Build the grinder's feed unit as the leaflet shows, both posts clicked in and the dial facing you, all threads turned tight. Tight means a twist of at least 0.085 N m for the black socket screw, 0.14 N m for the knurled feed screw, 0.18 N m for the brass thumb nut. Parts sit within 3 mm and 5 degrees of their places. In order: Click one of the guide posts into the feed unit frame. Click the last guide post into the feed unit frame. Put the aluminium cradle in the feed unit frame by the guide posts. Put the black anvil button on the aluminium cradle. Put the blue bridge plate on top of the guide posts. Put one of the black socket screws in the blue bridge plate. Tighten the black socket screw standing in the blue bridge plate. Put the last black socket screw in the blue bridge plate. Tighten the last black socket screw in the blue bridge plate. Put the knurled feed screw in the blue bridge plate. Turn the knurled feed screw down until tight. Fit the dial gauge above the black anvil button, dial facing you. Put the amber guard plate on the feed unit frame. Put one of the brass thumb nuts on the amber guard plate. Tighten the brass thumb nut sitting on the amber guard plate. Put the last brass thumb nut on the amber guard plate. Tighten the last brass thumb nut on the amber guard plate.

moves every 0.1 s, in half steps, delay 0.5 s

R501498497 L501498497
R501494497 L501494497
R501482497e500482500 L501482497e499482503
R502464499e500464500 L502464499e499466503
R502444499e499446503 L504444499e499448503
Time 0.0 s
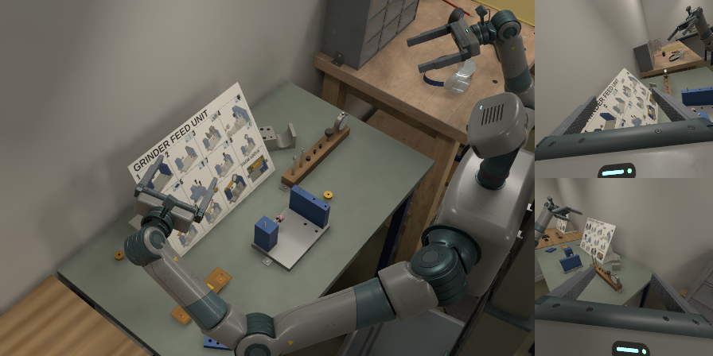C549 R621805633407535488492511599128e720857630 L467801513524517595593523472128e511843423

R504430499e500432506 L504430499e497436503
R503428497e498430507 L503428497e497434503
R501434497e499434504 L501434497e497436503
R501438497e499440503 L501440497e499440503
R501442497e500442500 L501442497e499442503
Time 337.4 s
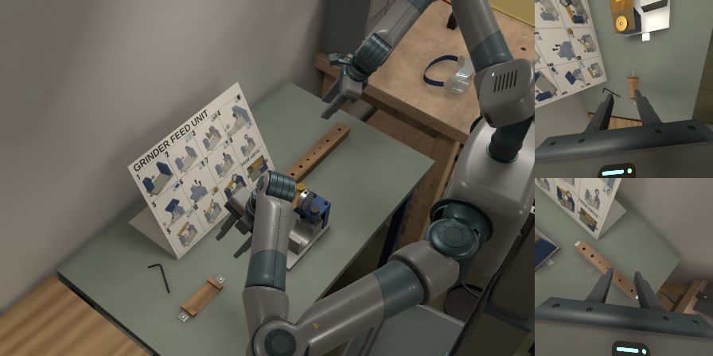C549 R557830600464592516508486599049e640740645 L492830478462592510573536442048e519784388

done
